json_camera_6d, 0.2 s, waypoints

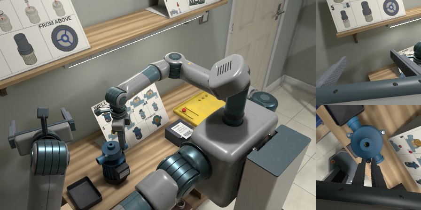R -160 173 1301, 2 79 61, 1 -61 79, 15. L -349 41 847, -44 -29 85, 89 -26 37, 128. Base. Camera 1939, -1 -79 -61
{"right": {"position": [-0.160, 0.173, 1.301], "rotation": [-1.000, 0.009, 0.018, 0.008, -0.614, 0.789], "gripper": 0.015}, "left": {"position": [-0.349, 0.041, 0.847], "rotation": [-0.115, -0.921, -0.372, 0.892, -0.261, 0.369], "gripper": 0.128}, "base": [0.000, 0.000, 0.000]}

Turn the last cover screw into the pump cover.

{"right": {"position": [-0.161, 0.173, 1.301], "rotation": [-0.821, 0.358, -0.444, -0.571, -0.492, 0.658], "gripper": 0.015}, "left": {"position": [-0.349, 0.041, 0.847], "rotation": [-0.115, -0.921, -0.372, 0.892, -0.261, 0.369], "gripper": 0.128}, "base": [0.000, 0.000, 0.000]}
